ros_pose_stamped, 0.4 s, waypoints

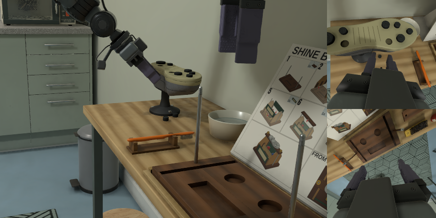R 299 -179 291, 0 0 -100, 0 -100 0, 94. L 215 367 133, 70 -1 -71, -2 -100 0, 33. Base. Camera 137 -757 367, 9 96 -28, 100 -8 4
right_pose: {position: {x: 0.2986, y: -0.1788, z: 0.2915}, orientation: {x: -1.000, y: 0.000, z: 0.000, w: 0.000}}
right_gripper: {position: 0.0940}
left_pose: {position: {x: 0.2151, y: 0.3671, z: 0.1331}, orientation: {x: 0.924, y: -0.009, z: 0.381, w: 0.004}}
left_gripper: {position: 0.0326}
base: {forward: 0.0000, left: 0.0000, turn_left: 0.000}

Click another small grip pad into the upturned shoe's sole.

right_pose: {position: {x: 0.2988, y: -0.1790, z: 0.2912}, orientation: {x: -1.000, y: 0.000, z: 0.000, w: 0.000}}
left_pose: {position: {x: 0.2141, y: 0.3675, z: 0.0575}, orientation: {x: 0.924, y: -0.013, z: 0.382, w: 0.005}}
base: {forward: 0.0001, left: 0.0001, turn_left: 0.000}
